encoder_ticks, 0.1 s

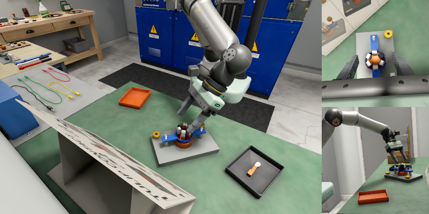R joints 13 41 58 91 -73 73 -78, 631 153 121, 44 -35 -83, -61 -79 1, 72. Torso joints 441. Camera 993 332 486, -63 -48 -62, -59 80 -2
2200,2511,2712,3087,1222,2883,1162,72,441

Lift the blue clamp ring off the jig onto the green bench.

2193,2512,2702,3086,1208,2881,1178,72,441
